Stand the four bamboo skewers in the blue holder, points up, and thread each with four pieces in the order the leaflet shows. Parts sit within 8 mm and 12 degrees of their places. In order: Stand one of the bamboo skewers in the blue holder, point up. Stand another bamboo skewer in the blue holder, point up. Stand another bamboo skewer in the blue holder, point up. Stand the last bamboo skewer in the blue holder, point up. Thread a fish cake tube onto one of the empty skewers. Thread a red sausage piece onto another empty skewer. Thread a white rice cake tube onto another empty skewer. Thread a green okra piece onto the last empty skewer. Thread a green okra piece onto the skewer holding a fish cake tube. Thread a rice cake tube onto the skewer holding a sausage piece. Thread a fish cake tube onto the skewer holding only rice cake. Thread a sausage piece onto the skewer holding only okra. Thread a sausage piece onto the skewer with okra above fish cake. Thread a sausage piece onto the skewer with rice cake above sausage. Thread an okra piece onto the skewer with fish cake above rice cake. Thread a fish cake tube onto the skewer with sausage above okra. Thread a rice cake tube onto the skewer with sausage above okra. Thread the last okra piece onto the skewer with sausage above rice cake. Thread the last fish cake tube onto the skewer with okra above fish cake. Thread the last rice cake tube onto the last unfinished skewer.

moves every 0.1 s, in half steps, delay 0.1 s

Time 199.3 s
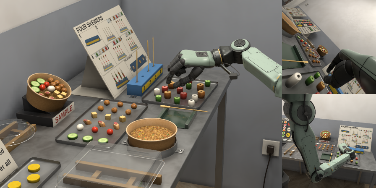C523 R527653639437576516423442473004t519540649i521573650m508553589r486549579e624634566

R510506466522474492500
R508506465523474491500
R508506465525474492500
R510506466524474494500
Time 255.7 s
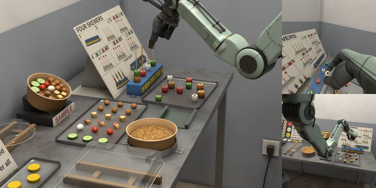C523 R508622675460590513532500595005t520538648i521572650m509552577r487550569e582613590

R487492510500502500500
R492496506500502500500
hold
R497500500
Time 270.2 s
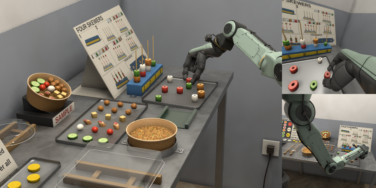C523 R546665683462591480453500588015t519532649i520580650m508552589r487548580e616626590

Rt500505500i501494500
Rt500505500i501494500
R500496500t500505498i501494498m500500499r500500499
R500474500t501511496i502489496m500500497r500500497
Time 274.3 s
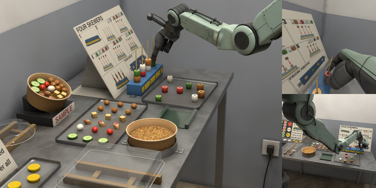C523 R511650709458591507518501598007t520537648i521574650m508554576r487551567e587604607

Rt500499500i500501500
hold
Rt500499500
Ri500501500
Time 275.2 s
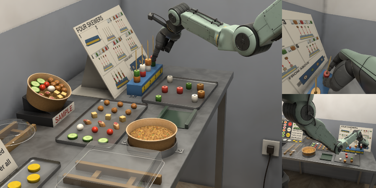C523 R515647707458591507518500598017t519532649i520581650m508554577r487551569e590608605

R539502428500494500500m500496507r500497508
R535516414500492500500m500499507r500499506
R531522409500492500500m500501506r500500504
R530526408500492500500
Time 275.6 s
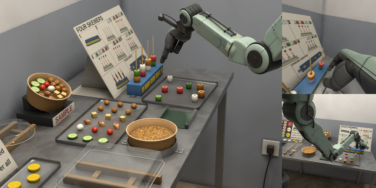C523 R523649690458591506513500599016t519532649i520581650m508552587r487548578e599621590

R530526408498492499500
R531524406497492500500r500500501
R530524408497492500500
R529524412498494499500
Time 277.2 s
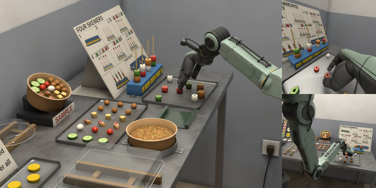C523 R535661657458591501504500600016t519532649i520581650m508553589r487548580e618634564

R501528506
R500516500
R501506498
hold
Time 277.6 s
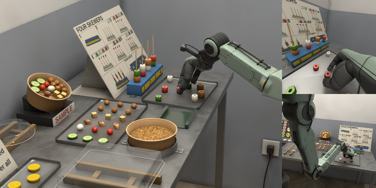C523 R535665657458591501504500600016t519532649i520581650m508553589r487548580e618634564

hold
R500500500t500501500i500497500
Rt500505500i501494500
Ri501494500
Rt500504500i501494500
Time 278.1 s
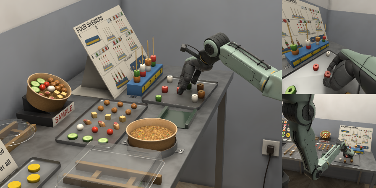C523 R535665657458591501504500600011t520535649i521576651m508553589r487548580e619634564

Rt500500499i500498499
R500498500t500505499i501493498m500500499r500500499
R500480500t501512497i502488496m500500496r500500496
R497456500t501516496i502486496
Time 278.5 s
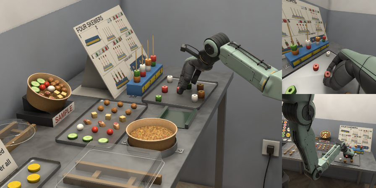C523 R535663657458591501504500600009t520536648i521574650m508553588r487548578e618634564

R489434501500502500500m500500496r500500496
R477422502500506500500i502487496m500500496r500500497
R462420502500512500500t502514496m500500496r500500497
R449424502498514499500m500500496r500501497
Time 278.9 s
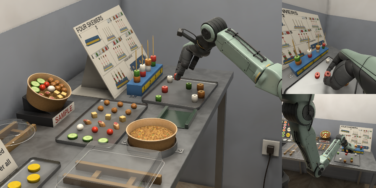C523 R529645658457590505511500599007t519537648i521573650m508553582r487548573e612632569

R438428503498516499500m500500496r500501497
R432432504500520500500
R431434505500520500500i502486496m500500497r500501497
R431436505498518499500
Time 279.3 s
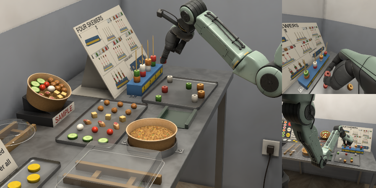C523 R516632659458590510524500597007t520538648i521573650m509553578r487550570e595625577

R431442508500518500500m500501498r500501498
R435454509501514498500
R454472509501508498500r500502499
R471486507
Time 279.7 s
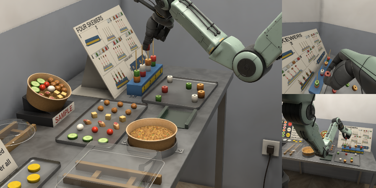C523 R502621661461591514534500594007t520537648i521573650m509554576r487552568e581615582

R483494504
R493498502499500502500
R496498502
hold
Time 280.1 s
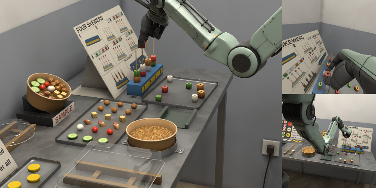C523 R500621662460591514534501594007t520537648i521573650m509554576r487552567e579613583

hold
R500500500
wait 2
R485500506
R473502511
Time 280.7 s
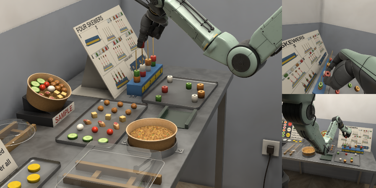C523 R497621663460591514534501594007t520537648i521573650m509554576r487552567e578613584

R477508509
R485512506
R493518502
R500530500
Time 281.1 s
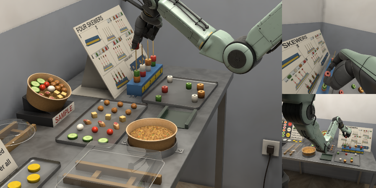C523 R494624664460591514534501594007t520537648i521573650m509554576r487552567e576611584

R501550498
R500564500
R500568500
R503560500
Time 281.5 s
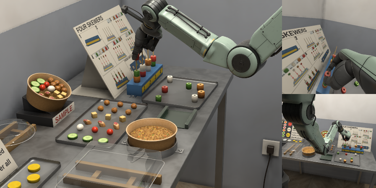C523 R494637664460591514534501594007t520537648i521573650m509554576r487552567e579614582

R503542500
R501528498
R500512500
hold
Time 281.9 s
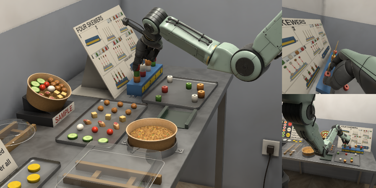C523 R495644664460591514534501594007t520537648i521573650m509554576r487552567e581616581

R500500500
hold
Rt502510497i501490497
Rt501504499i501497499
R500502500t500499500i500501500
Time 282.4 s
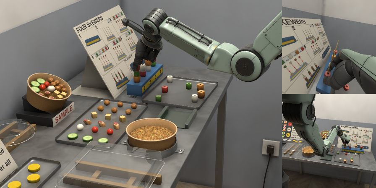C523 R495644664460591514534501594008t520537648i521574650m509554576r487552567e581616581

hold
Rt500499500
Ri500501500
Rt500497500i500503500
Rt500496500i500504500
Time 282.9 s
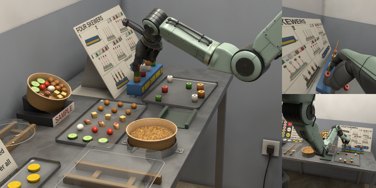C523 R495644664460591514534501594011t520535648i521575650m509554576r487552567e581616581

R504498498i499504500m500500501r500500501
R521486494t500499500i499503500m500499506r500498505
R539480488m500498509r500499506
R560508484m500499505r500499506
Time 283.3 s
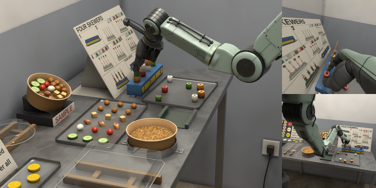C523 R498642663460591514534500594016t520532648i520580650m509553580r487551571e584618580

R572544485m499500503r500499506
R576564487m499500503r500498505
R569564489r500498504
R552550491m500500503
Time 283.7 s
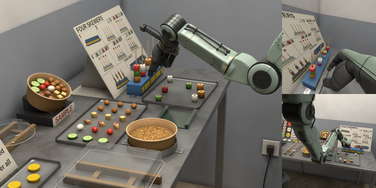C523 R515653659460591514534501594016t520532648i520581650m508552586r487549578e599627573

R532534493m500500503
R517518496
R508508499m500500502
R503502500
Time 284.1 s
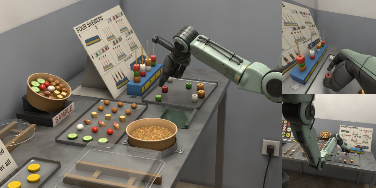C523 R520658658460591514534501594015t520532648i520581650m508552589r487548579e603629570

hold
R500500500
hold
R502502501
R504512508
R507524516
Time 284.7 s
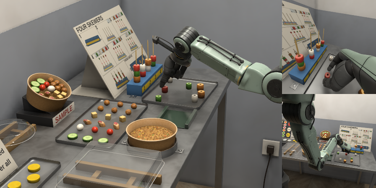C523 R520659658460591514534501594015t520532648i520581650m508552589r487548579e603629571

R504530514
R502528504
R500516500
hold
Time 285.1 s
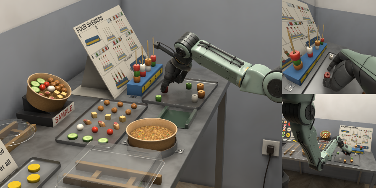C523 R521665661460591514534501594015t520532648i520581650m508552589r487548579e604630571

R500500500
hold
Ri500497500
Rt500504501i501494500
R498502499
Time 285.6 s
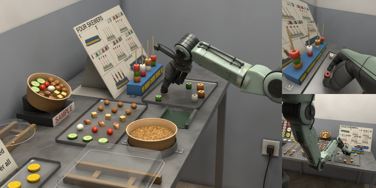C523 R521665661460591514534501594012t520534649i521577650m508552589r487548579e604630571

Rt500504500i501494500
R500500500t500506500i500494500
Rt500502499i500498499
R500496500t500507498i500494498m500500499r500500499
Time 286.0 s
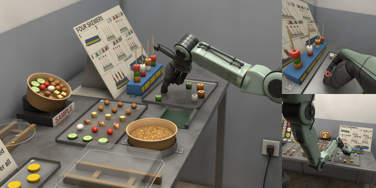C523 R521665661460591514534501594008t520536649i521574650m508552589r487548579e604630571

R500478500t501513496i502488496m500500496r500500497
R499454502t501516495i502485495r500500496
R495430506m500500496
R491414514t501515496i502485495m500500496r500500497
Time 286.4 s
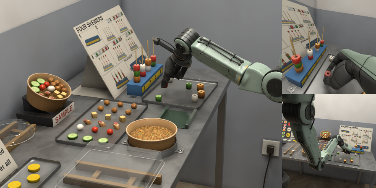C523 R520655661460590514534500594006t520538648i521573650m508552585r487548576e602629572

R484410523m500500496r500500497
R476412532m500500496r500500497
R472412540m500500496r500501497
R468416541
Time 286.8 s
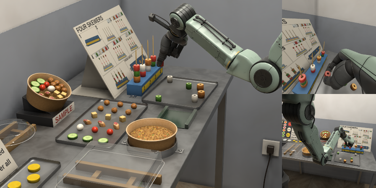C523 R516636668460591514534501594006t519538648i521573650m508553580r487549572e592622581

R464424540m500500497r500501497
R462436536
R468458526m500501498r500501498
R477480515
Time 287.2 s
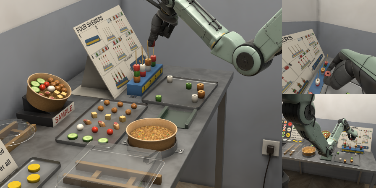C523 R508622675460591514534501594006t519538648i521573650m508553577r487550569e582613590

R484492507m500501499r500502499
R491496505
R495498503
hold
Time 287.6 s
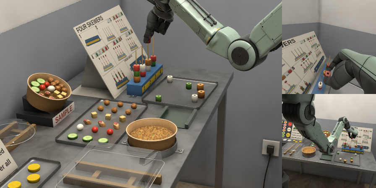C523 R505621677460591514534501594007t519538648i521573650m508554576r487552568e580611591

hold
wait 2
R485500506
R471502510
R474506510
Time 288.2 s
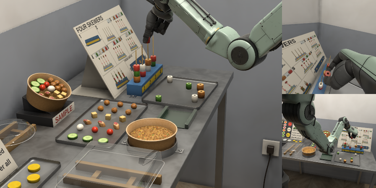C523 R502621678460591514534501594007t519538648i521573650m508554576r487552568e578609592

R485512506
R493520502
R500528500
R503546500
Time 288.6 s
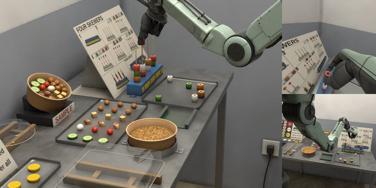C523 R500625679460591514534501594007t519538648i521573650m508554576r487552568e578609592

R503564500
R500566500
R502560501
R503542500
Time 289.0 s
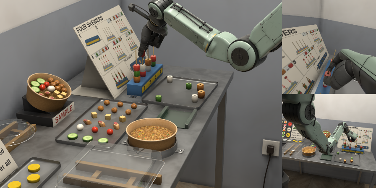C523 R500638679460591514534501594007t519538648i521573650m508554576r487552568e581612589

R501526498
R500514500
R500504500
hold
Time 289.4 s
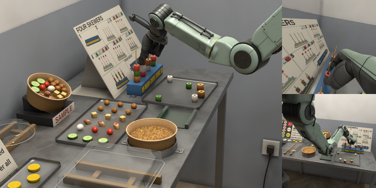C523 R500643679460591514534501594007t519538648i521573650m508554576r487552568e582613589

hold
R500500500t502511497i502489497
R500502500t501504499i501496499
Rt500499500i500501500
hold
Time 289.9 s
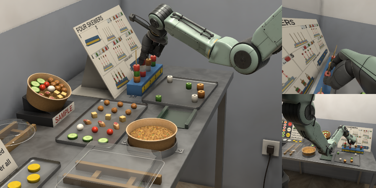C523 R500643679460591514534501594008t520537649i521574650m508554576r487552568e582613589

Rt500499500
Ri500501500
Rt500497500i500503500
R504496498t500496500i499504500
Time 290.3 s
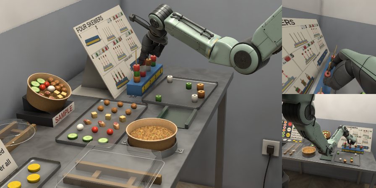C523 R500643679460591514534501594011t520535649i521576650m508554576r487552568e582613589

R518484494t500497500m500500501r500500501
R536478488t500499500m500501504r500498505
R557494482t500501500i500501500m500500506r500497508
R574516476m500497507r500497508
